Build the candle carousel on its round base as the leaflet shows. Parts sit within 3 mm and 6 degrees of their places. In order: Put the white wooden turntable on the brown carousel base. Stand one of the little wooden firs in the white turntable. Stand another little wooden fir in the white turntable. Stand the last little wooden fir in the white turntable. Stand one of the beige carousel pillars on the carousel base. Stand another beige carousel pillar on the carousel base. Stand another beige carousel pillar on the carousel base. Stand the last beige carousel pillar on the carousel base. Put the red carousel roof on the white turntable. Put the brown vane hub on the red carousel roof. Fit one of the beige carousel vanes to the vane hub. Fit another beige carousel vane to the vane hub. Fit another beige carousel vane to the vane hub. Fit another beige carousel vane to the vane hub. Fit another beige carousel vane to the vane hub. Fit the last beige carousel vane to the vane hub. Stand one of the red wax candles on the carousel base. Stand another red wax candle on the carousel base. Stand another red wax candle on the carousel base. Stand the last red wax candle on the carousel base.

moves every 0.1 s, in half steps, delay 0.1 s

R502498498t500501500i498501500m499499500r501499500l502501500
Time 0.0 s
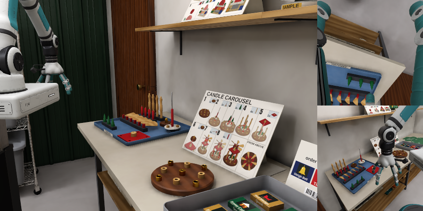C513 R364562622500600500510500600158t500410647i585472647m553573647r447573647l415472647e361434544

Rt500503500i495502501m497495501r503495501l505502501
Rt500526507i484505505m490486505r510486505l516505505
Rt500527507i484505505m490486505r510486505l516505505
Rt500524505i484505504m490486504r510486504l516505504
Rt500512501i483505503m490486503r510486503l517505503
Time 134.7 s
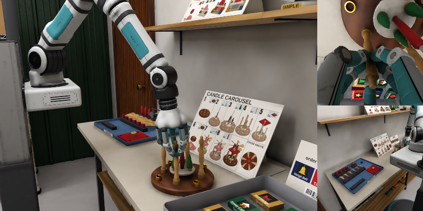C513 R513592480514599496595485473012t500485646i514496647m508511647r492511647l487496647e444455515

Rt500493500i507497499m505507499r495506499l493497499
Rt500490500i511496499m507510499r493509500l489496500
Rt500489501i511496501m508510500r493510501l489496501
Rt500489501i511497501m507509501r493510501l489497501
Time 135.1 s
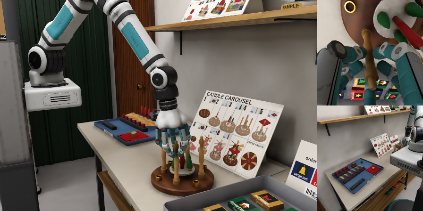C513 R513592480514599496595485473031t500475646i523493646m514519646r486518646l478493646e444455515

Ri508498501m505507501r495508501l492498501
Rt500496500m503504500r497505500
Ri502499500l497499500
hold
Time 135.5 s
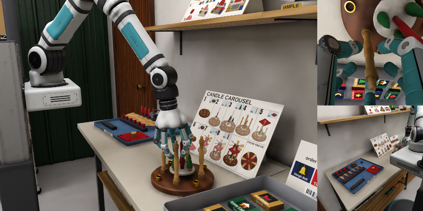C513 R513592480514599496595485473047t500468647i530490647m519525646r482526646l470490647e444455515

hold
R498490500
R498460500
R496426503
R491408507
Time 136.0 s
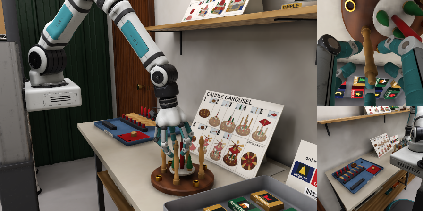C513 R513587480514599496595485473048t500468647i530490647m519526646r481526646l470490647e440451517

R480406515502500500500
R456412532504502499500
R432418550504506499500
R419422559504506501500
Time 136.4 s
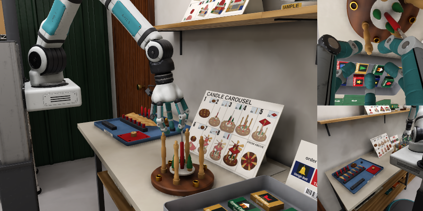C513 R506567485515599497595485472048t500468647i530490647m519526646r481526646l470490647e425439525

R418426564504504501500
R423438575504504503500
R429456586504506503500
R441484601505506505500
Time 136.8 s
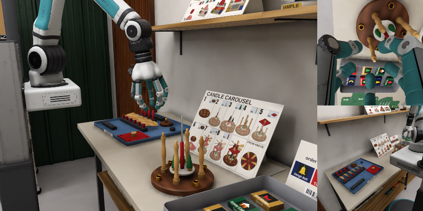C513 R489553500514599499594487468048t500468647i530490647m519526646r481526646l469490647e404430538

R452510611505504507500
R471534613503502508500
R482550609503500508500
R488560609503500508500
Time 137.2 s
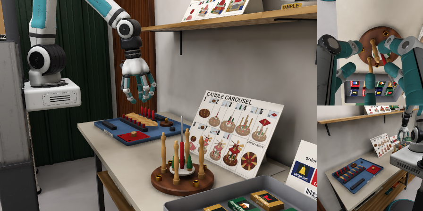C513 R480556524510600500593491465048t500468647i530490647m519526646r481526646l469490647e399429543

R490562608501502508500
R490562608501502508500
R490562608503500508500
R491564610503500508500
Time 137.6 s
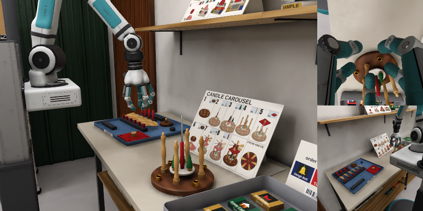C513 R478569548503600500593497464048t500468647i530490647m519526646r481526646l469490647e410431546

R491564610503500508500
R490562608503502508500
R490562608503502506500
R486560609503502506500
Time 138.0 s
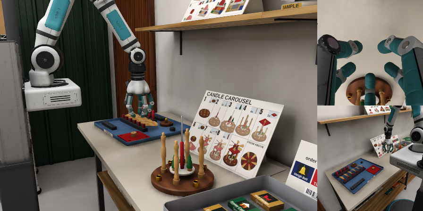C513 R476583572497600501593503463048t500468647i530490647m519526646r481526646l469490647e424437557

R484558609503502508500
R476554610505504507500
R471550611505506507500
R464544610505506507500
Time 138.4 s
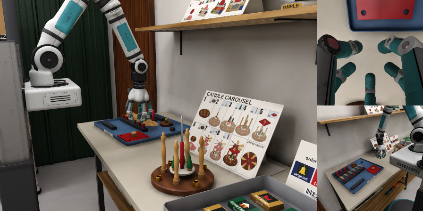C513 R471595596492600502592508461048t500468647i530490647m519526646r481526646l469490647e433445572

R462542604507506507500
R470554577507506505500
R482564545
R492544517
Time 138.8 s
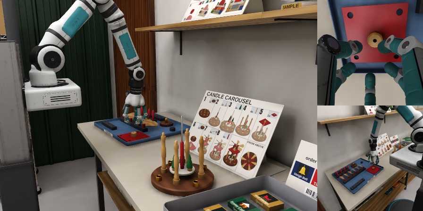C513 R464606615488599505589513457048t500468647i530490647m519526646r481526646l469490647e437454585

hold
R500498498
hold
hold
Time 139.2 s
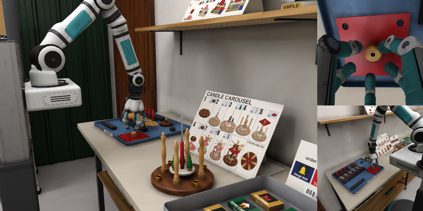C513 R464610617488599506589514457048t500468647i530490647m519526646r481526646l469490647e438456586

R500500498
R500502498
hold
R500500498
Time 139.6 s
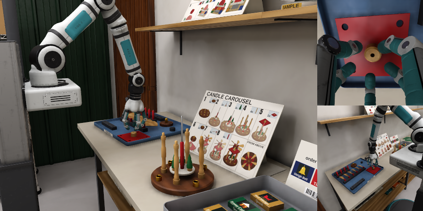C513 R464611617488599506589514457048t500468647i530490647m519526646r481526646l469490647e438456586

hold
R500498498
hold
R500508498
R502528498
R504538497
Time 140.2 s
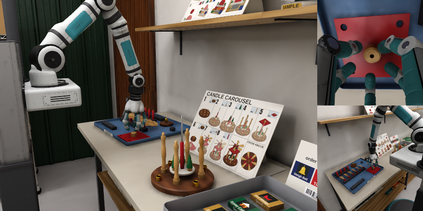C513 R464613617488599506589514457048t500468647i530490647m519526646r481526646l469490647e440458587

R502534498
R499522496500502500500
hold
R500500498
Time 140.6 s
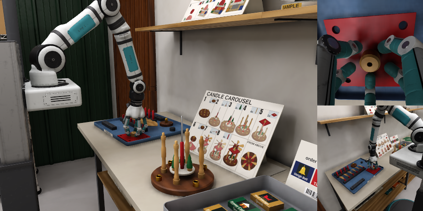C513 R465619617487599506589514456048t500468647i530490647m519526646r481526646l469490647e443462589

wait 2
Rt500504500i496501500m498497500r502497500l503501500
Rt500505500i495502500m497496500r502496500l505501500
Rt500505500i495502500r503496500
Rt500505500i495502500m497496500r503496500l505502500
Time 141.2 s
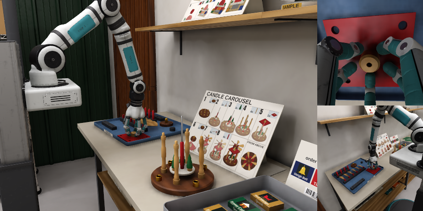C513 R465619617487599506589514456040t500473647i526492647m516523647r483523646l473491647e443462589

Rt500505500i495502500m497496500r503496500l505502500
Rt500505500i495502500m497496500r503496500l505502500
Rt500505500i495502500m497496500r503496500l505502500
Rt500505500i494501500m497496500r503496500l505502500
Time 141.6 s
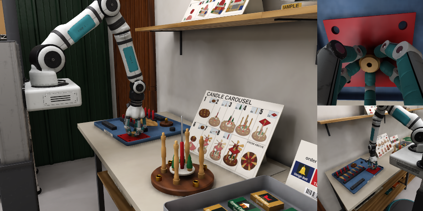C513 R465619617487599506589514456029t500478647i521494647m513518647r486519647l478493647e443462589

Rt500500499i499500500m497496500r500500499l501500500
Rt500505498i493502497m497495498r504495497l506502497
Rt500513493i482506489m490486490r511485490l517505490
Rt500521489i473509482m485479483r516477484l527508483
R498492498t500522487i471510479m483477480r518475481l529509480
R498480498i472510480m483477481
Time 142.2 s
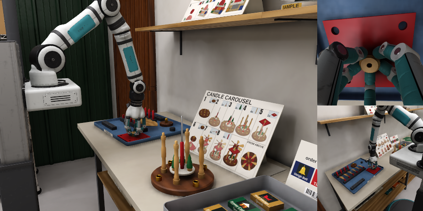C513 R465619617487599506589514456025t500480646i519494646m512516646r487517646l480494646e442462589

R499472496i472510481r518477482
R500470498t500520488l529507481
R500476498i474511481r519478482
Ri476515482r522481482l528504482
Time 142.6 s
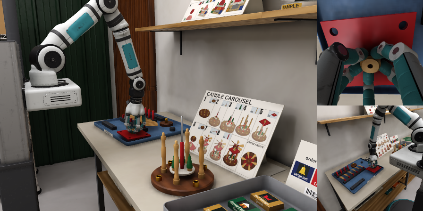C513 R465614617488599506589514456024t500482645i516490646m513517647r485514646l482497645e440458587

Ri477518482m481475480l526503483
Rt500516490i478518483m479474478l525502484
Rt500504497i477515482m487483485r519484484l516504488
Rt500503498m489485487l516503489
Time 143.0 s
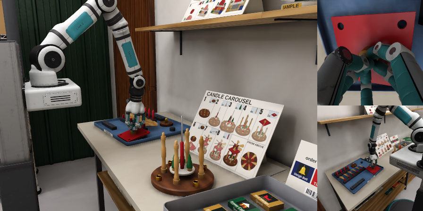C513 R465613617487599506589514456007t500496638i512488645m506510642r483509645l491499640e440458587

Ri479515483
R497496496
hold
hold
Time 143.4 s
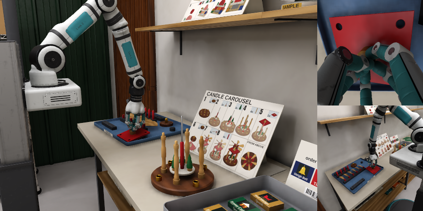C513 R465613617487599506589514456007t500496638i511487644m506509641r483509645l491499640e440458587

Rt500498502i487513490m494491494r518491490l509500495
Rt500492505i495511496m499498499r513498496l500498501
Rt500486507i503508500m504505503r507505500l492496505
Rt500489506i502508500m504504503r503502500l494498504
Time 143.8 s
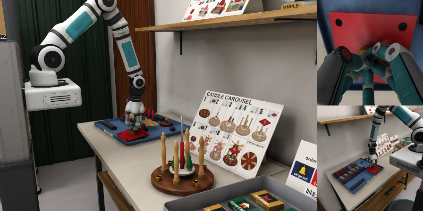C513 R465613617487599506589514456005t500492640i513492645m506508641r492511643l488497643e440458587

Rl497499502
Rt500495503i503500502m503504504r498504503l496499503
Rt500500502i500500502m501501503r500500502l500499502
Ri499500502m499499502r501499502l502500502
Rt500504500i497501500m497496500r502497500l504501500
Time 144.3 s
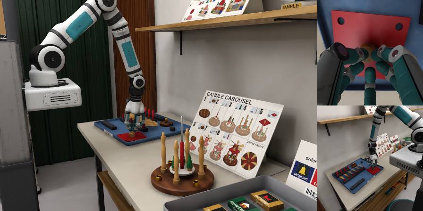C513 R465613617487599506589514456018t500483646i514495647m510513647r490514647l483495647e440458587

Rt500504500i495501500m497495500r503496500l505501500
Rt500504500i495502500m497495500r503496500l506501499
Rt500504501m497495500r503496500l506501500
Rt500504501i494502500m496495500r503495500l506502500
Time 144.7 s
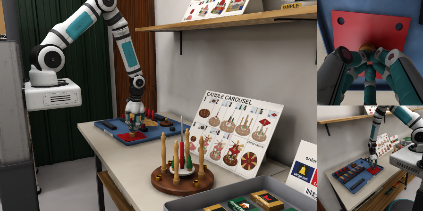C513 R465613617487599506589514456009t500487647i511496647m507509648r493510647l489496647e440458587

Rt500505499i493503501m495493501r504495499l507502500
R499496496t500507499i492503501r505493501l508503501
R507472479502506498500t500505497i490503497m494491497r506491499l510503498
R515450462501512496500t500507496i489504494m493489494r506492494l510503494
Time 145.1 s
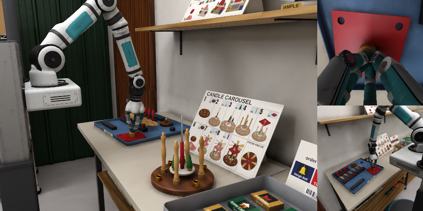C513 R465611616488599506588513455006t500489649i509497651m506509652r493509651l490497652e439456585

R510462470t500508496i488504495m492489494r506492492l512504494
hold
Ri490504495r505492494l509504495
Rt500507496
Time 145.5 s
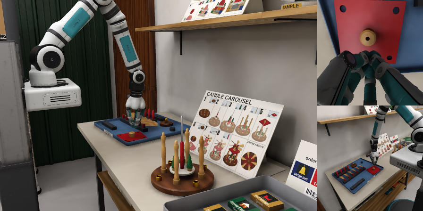C513 R467606612490599507587512452005t500489648i508497651m505508651r493509649l492497651e437452581

Ri491504495r505492495
R498500498500496500500t500506496i492504496r505492495
R491508507499478496500t500499498i500501499m497495498r500498497l501501498
R482516517497458494500t500485500i515497500m506508499r493508498l487496499
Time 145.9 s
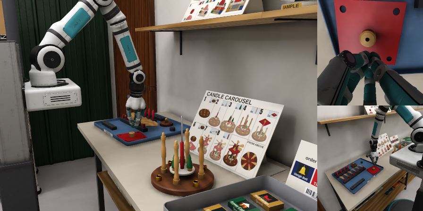C513 R466607613490599506590511458007t500488648i507498651m504509652r492510649l491497651e437453582

R478520519497448494500t500481499i524494498m512516496r487517499l483495496
R480518519497450494500t500481499i524494497m512517497r488515499l477493499
R489510510497468496500t500489499i519494497m510513497r492511499l484495498
Rt500496499i509497498m506507498
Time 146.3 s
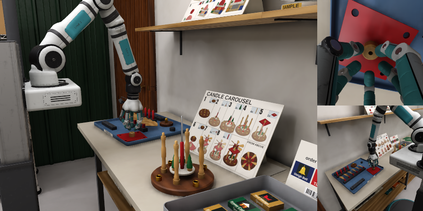C513 R462611617493600500599507490044t500468647i529492648m515523648r481524647l472491648e436456588

Rt500499500r500502500l497499499
Ri500499499
R498502498m501501500
R498520498t500501500m501500500
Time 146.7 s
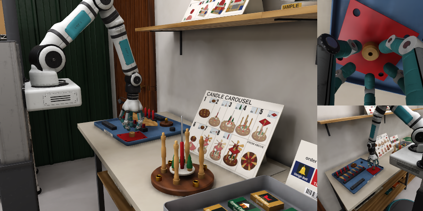C513 R463611617493600500599507490049t500467647i531491647m517526646r480526647l469490647e436456588

R497536496502502498500i499500500m502500500r501500500
R497540496m501500500
R497532496
R500516498
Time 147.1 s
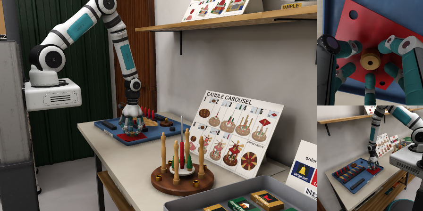C513 R462619617494600501599506489048t500468646i530491647m519526646r481526647l469490647e440461592

hold
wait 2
Rt500503500i497501500m498498500r502497500l504501500
Rt500505500i495501500m497496500r503496500l505501500
Rr503496500l505501500
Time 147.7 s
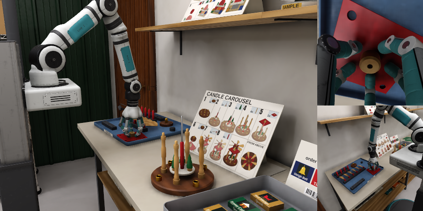C513 R462620617494600501599506489045t500469646i529491647m518525646r482525647l471491647e440462592

Rt500505500i495501500m498496500r503495500l505502500
Rt500505500i495501500m497496500r503495500l505502500
Ri495502500m497496500r503495500l505502500
Rt500505500i495502500m497496500r504495500l506502500
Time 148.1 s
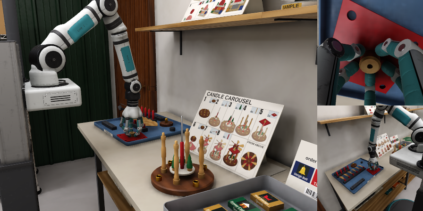C513 R462620617494600501599506489033t500476646i523492647m515520647r485520647l476493647e440462592

Rt500505500i495502500m497496500r504495500l506502500
Rt500505500i495502500m499498500r502497499l501500499
Rt500504498i493502497m496495497r505494496l508502496
Rt500511493i482505489m489485490r511485489l519506489
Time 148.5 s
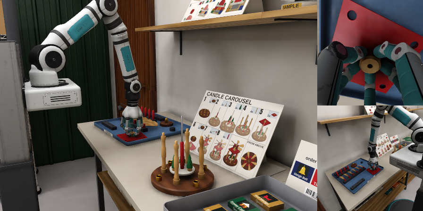C513 R462620617494600501599506489027t500479647i520494648m513518647r487517648l479493647e440462592

Rt500517489i474508482m484478483r517477482l527509483
R499492496t500514492i479506487m487483488r513482487l522507487
R497480496t500513493i480506488
R498472498
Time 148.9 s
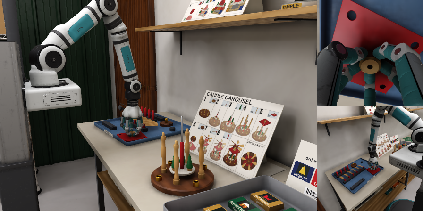C513 R462618617494600501599506489024t500480646i519494646m513517646r488516647l480493647e439460591

R498470498l521508488
R499476496t500514492i479506486m486483487r514481486l522509486
Rt500516491i476507484m485481485r516479484l525509484
R500496498t500518489i473507482m483479483r517477481l527510481
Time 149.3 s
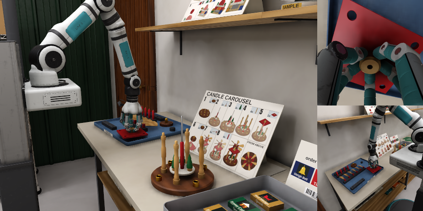C513 R462614617494600501599506489024t500480646i519494646m512517646r488516646l480493647e437457589

Ri472507481m483478482r518476480l528511480
hold
R504482485t500518489l528511481
R517452461
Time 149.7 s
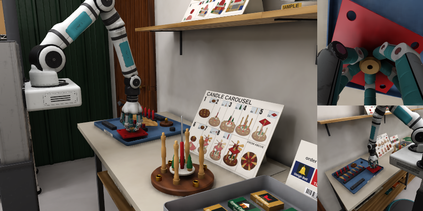C513 R463613616494600501599506489024t500481645i519494646m513516646r488516646l481494646e437456588

R529434433
R538440410
R545448399
R549450399498498500500
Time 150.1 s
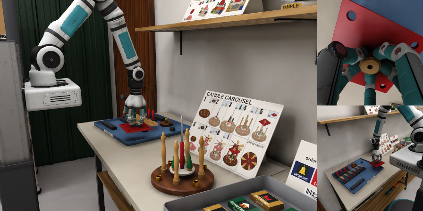C513 R471600598494600502599506489024t500481645i519494646m513516646r488516646l481494646e435447573

R547450397
R547450397
R547450397m481479482
R549450397
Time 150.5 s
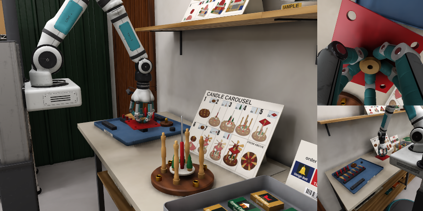C513 R481589576494600501599506490024t500481645i519494646m512516646r488516646l481494646e432441559

R549450397498498498500
R549450397
R547450397
R547450397
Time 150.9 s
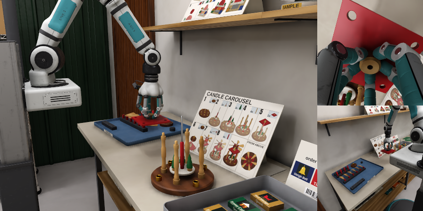C513 R492578554494600501599506491024t500481645i519494646m512517646r488516646l481494646e429438548

R549450397
R549450397
R547450397
R547450397498498498500l527512481
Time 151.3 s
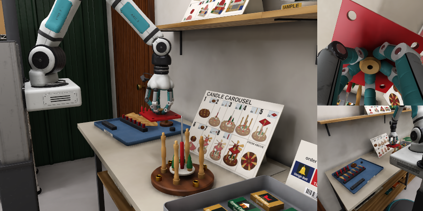C513 R503568531494600501599506491024t500481645i519495646m512517646r488516646l481494646e430439540

R547450399
R545450399
R545450399
R545450399
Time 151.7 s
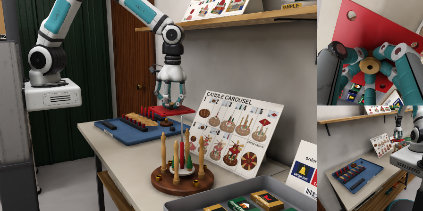C513 R513557509495600500600505492024t500481645i519495646m512517646r488516646l480494646e433441532

R537476416
R523516448
R509532477
R501518494498498498500
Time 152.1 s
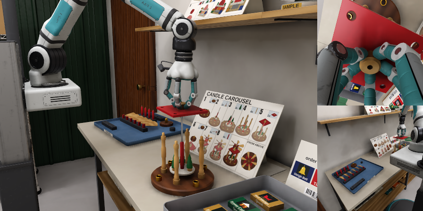C513 R519558496494600500600506492024t500481645i519495646m512517646r488516646l480494646e439446527

hold
hold
hold
R498498500
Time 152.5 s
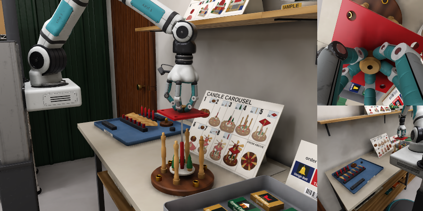C513 R519558496495600500600505493024t500481645i519495646m512517646r488516646l480494646e439446527

hold
R496498503
Ri472506482m480479482
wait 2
R496500501500502498500
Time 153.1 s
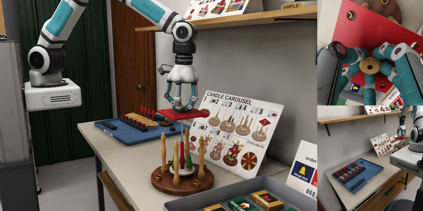C513 R519558496495600500600505493024t500481645i519494646m512517646r488516646l480494646e438446527

R496502501
R496502499500502498500
R498504498
R498510500
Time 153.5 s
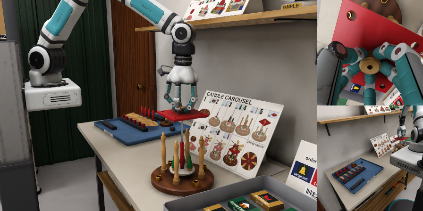C513 R519559496496600499600504491024t500481645i519494646m512517646r488516646l480494646e438446527

R496518501
R496530501
R496542501
R496546501
